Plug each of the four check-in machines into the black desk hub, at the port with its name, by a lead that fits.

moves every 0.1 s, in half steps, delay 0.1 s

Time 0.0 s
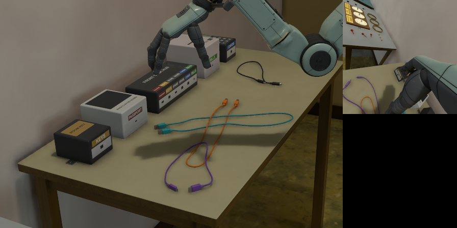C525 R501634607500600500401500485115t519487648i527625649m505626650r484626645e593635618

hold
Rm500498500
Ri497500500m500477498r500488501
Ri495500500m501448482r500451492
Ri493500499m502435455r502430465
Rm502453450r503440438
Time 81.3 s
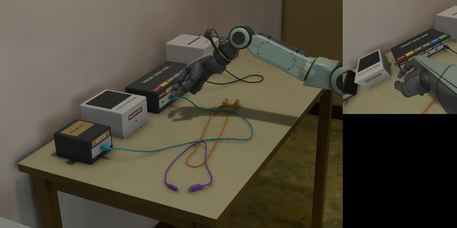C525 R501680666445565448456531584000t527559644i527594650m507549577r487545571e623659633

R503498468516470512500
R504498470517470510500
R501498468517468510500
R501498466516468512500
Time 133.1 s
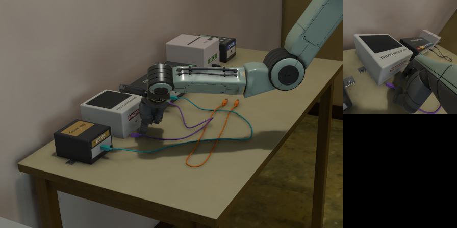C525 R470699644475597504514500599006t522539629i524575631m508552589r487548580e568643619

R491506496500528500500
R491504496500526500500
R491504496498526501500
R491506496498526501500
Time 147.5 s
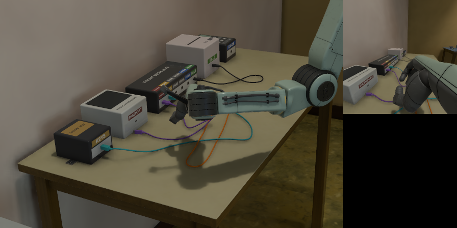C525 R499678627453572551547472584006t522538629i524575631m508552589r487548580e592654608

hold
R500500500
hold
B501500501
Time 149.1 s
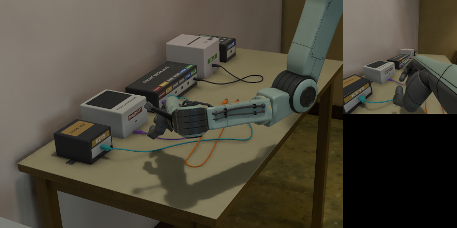C525 R480678605445571544534471590006t522538629i524575631m508552589r487548580e576654601

hold
R502498501
hold
hold
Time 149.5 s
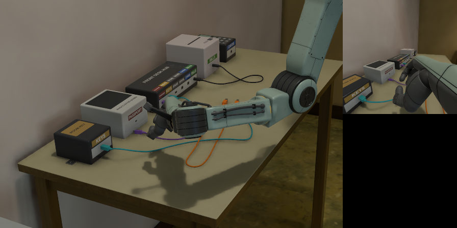C525 R480678606445571544534471590006t522538629i524575631m508552589r487548580e576654601

Rt503495507i502494502m499494496r500497495
Rt506509508i503493502m499498491r500498493
Rt504512505i502499503m499499491
Rt502516503i502504504m500500492r500499495
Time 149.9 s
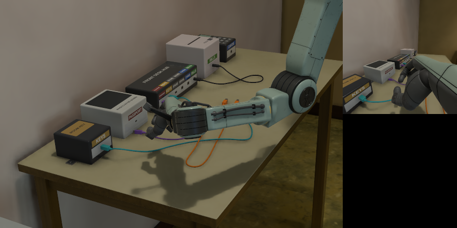C525 R480678606445571544534471590000t526540636i526569633m507549583r487546574e576654601

Rt502518500i501505504
Rt502518499i501504504
Rt502514499i500503503
Rt501507500i500503503
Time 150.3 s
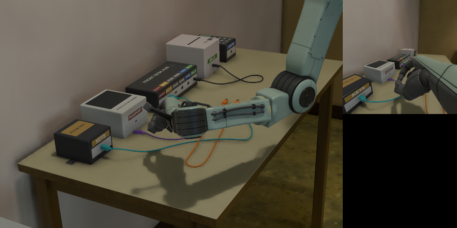C525 R480678606445571544534471590000t528560637i527576638m507549578r487545571e576654601

Rt501503501i500502503
Rt500502501i500502503
Rt500501502i500502503
Ri500503503
R499502504t500500501i500503502
R497510524499504498500t500499501i500504502
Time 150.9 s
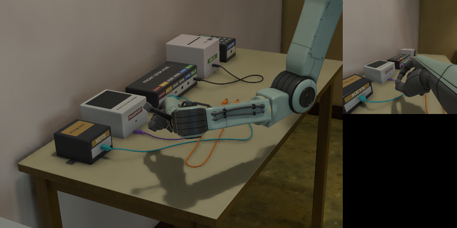C525 R480678606445571544534471590000t528563641i527582644m507549578r487545571e576654601

R494520545499506498500t500497502i500504502
R494528564497510497500t499496503i500504502
R495534576496512495500i500504502
R497538582497512497500i500504502
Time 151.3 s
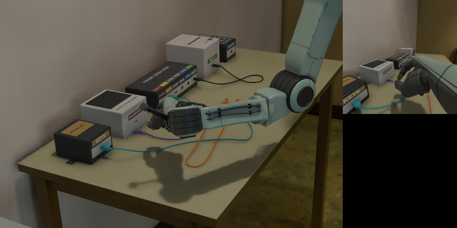C525 R479683617449573546539472588000t528560643i527587647m507548578r487545571e575655605

R497536582497512497500i500504502
R483520578497508497500i500504502
R471508571497506497500i500503501
R471512556498506499500i500502501
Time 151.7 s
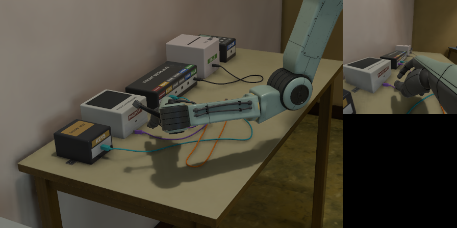C525 R477690635455575547544473585000t527559644i527593649m507548578r487545571e572655610

R476522540498504499500
R488526522
R496524507
R499514502
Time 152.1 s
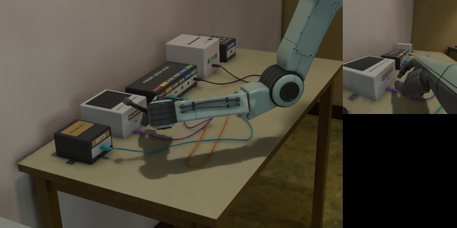C525 R473695643457577547546474585000t527559644i527594650m507548578r487545571e569654612

R500504500
hold
hold
R483510507496500501500
R470522511492500502500
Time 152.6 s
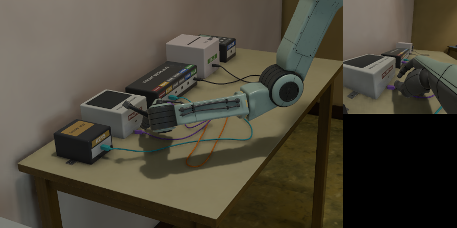C525 R472696643456577547546474585000t527559644i527594650m507549578r487545571e568653612

R478524509494500502500
R492520502
R500514500
R502510499
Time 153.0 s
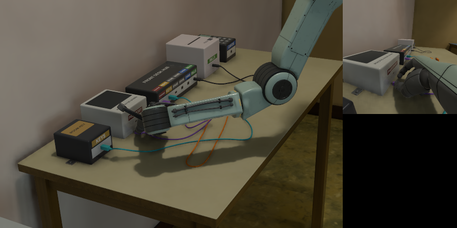C525 R468701645456578545546477586000t527559644i527594650m507549578r487545571e565652612

R500508500
hold
hold
hold
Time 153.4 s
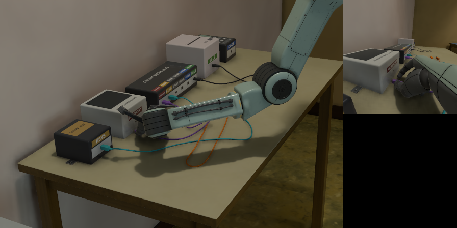C525 R468702644456578545546477586000t528560644i527594650m507549578r487545571e565652612

Rt503499500i500490500
R500502500t503503499i500491501
Rt502504498i500491501
Rt499502499i500490500
Rt498500500i500489499
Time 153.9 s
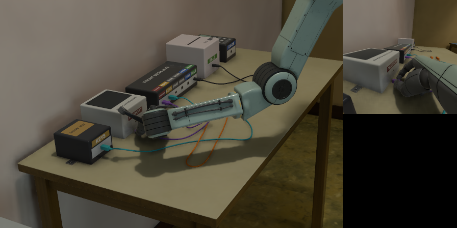C525 R468703644456578545546477586000t530562643i527586651m507549578r487545571e565652612

Rt496500500i500487498
Rt496503499i500486497
Rt495505497i499485496
Rt495507496
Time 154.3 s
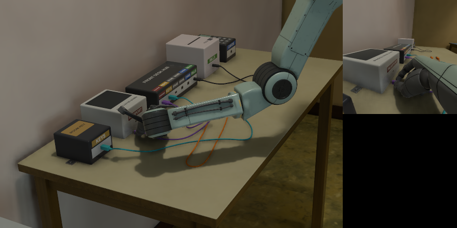C525 R468702644456578545546477586000t528559644i528580651m507549578r487545571e565652612

Rt497509495
Rt499511495
hold
R504498499498500501500
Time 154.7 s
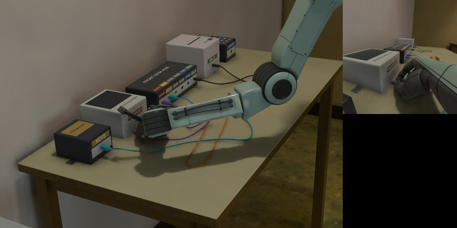C525 R468702644455578545546477586000t527559643i527579651m507549578r487545571e565652612

R515480494495500504500
R523460487491502505500
R526456488482504509500
R521462494473506514500
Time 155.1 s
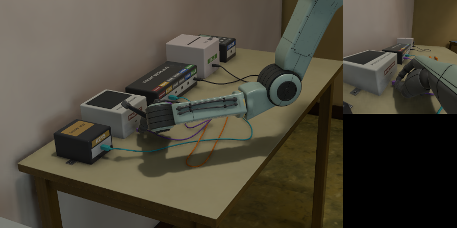C525 R471698643454578542547482586000t527559644i527579651m507549578r487545571e569654612

R514470498469504515500
R507478502469504515500
R506484505471502515500
R506486507471502515500
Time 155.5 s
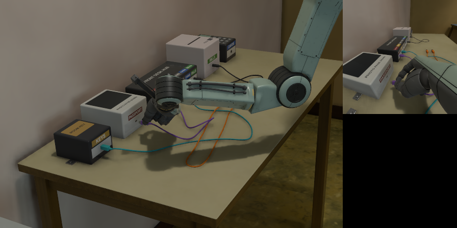C525 R474691641445580523551510586000t527559644i527579651m507549578r487545571e577657617

R509490508469502515500
R507492508469500515500
R505494511469500515500
R506492513469500515500
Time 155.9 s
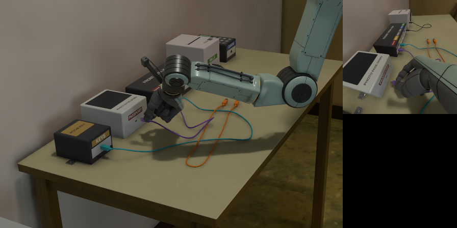C525 R475689642436577507549533581000t527559644i527579651m507549578r487545571e582658619

R504492513469500515500
R502490514469500515500
R502488514469500515500
R504488513469502515500
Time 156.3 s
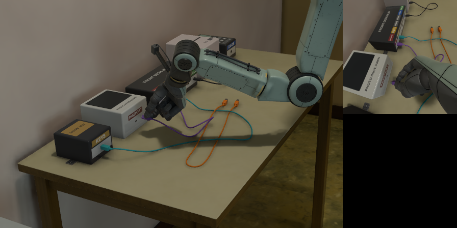C525 R476686644426567488543560568000t527559643i527579651m507549578r487545571e588660624

R505492511469502515500
R507498510469500515500
R510504507469500515500
R514510506469500515500
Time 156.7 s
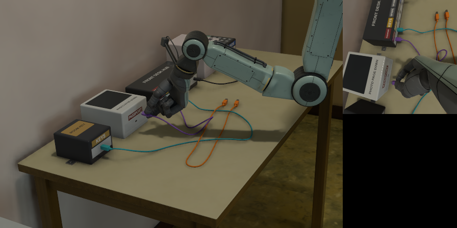C525 R476684646420554476536577553000t527559643i527579651m507549578r487545571e593661625

R514516506469502515500
R512524507470504513500
R500530513472504512500
R487532518476504511500
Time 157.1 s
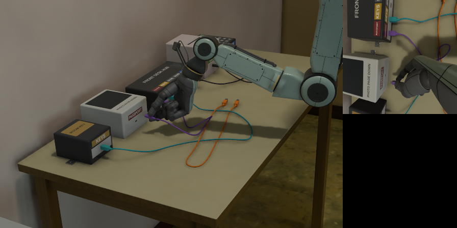C525 R479687647414538466527591533000t527559643i527579651m507549578r487545571e600662625

R481526520487504506500
R482518516495502504500
R488510508
hold
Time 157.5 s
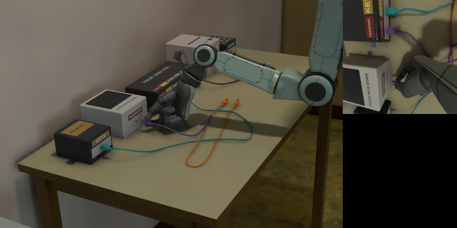C525 R475692651411528464522595521000t527559643i527579651m507549578r487545571e599661626

hold
hold
R497498503495502491500
R493498506489502482500
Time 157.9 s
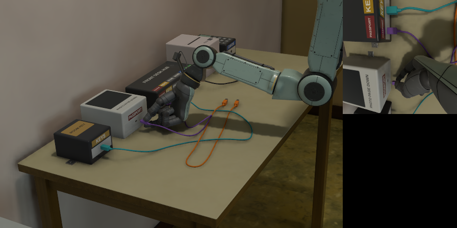C525 R475693651411530464524595519000t527559643i527579651m507549578r487545571e597661627

R490498507486502481500
R490500507486502481500
R491500505490502488500
R493500504
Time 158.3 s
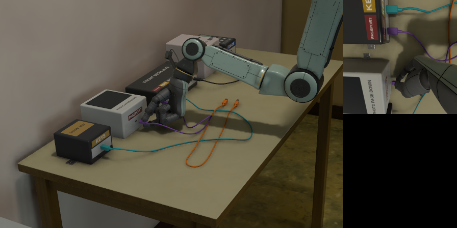C525 R472693652415537463536593509000t527559643i527579651m507549578r487545571e588660631

R496498501
R498496501
hold
R498498501
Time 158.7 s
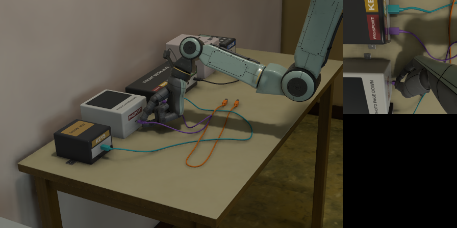C525 R472693653415537462536593509000t527559643i527579651m507549578r487545571e588659632

R496498501
R494498502
R494500502
R494500502
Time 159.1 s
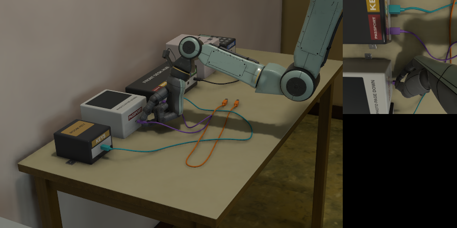C525 R471692653415537462536593509000t527560643i527580651m507549578r487545571e587659632

R496500501
R498500501
hold
hold
R496500501
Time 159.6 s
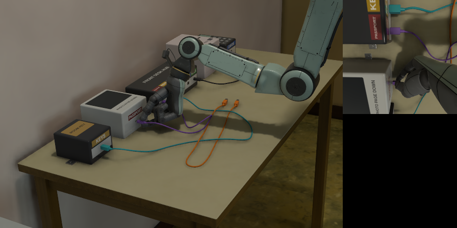C525 R471692653415537462536593509000t526560643i527580651m507549578r487545571e587659632

R492500502502500499500
R490498501508500498500
R490496501511500495500
R490498503499500502500
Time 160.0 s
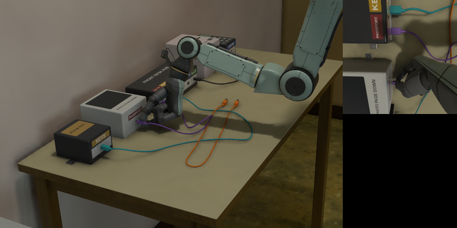C525 R471693653416541464539591513000t526561643i527580651m507549578r487545571e585659632

R491500505486500510500
R491498505493500506500
R490496503506500498500
R490496501
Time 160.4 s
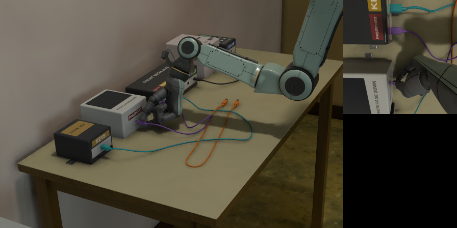C525 R471693653415537462537593509000t525561643i526581651m507549578r487545571e586659632

hold
hold
hold
R491496505495500506500
